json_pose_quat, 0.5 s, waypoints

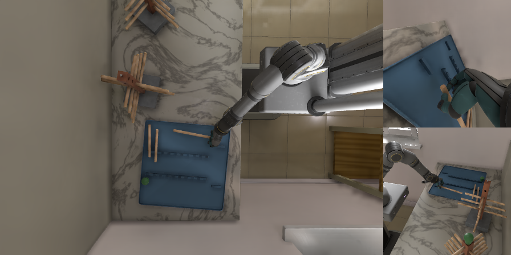R 401 309 53, 33 -5 -94, 18 98 1, 1, tips 15 28 89, 15 48 91, 6 36 57. Base. Camera 516 226 1106, -3 3 -100, -100 -1 3
{"arm": {"position": [0.401, 0.309, 0.053], "rotation": [0.168, 0.088, 0.982, -0.010], "gripper": 0.001, "thumb": [0.015, 0.028, 0.089], "index": [0.015, 0.048, 0.091], "middle": [0.006, 0.036, 0.057]}, "base": [0.000, 0.000, 0.000]}

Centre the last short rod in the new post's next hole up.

{"arm": {"position": [0.417, 0.367, 0.175], "rotation": [0.170, 0.093, 0.981, 0.018], "gripper": 0.000, "thumb": [0.016, 0.036, 0.086], "index": [0.017, 0.039, 0.087], "middle": [0.006, 0.037, 0.053]}}
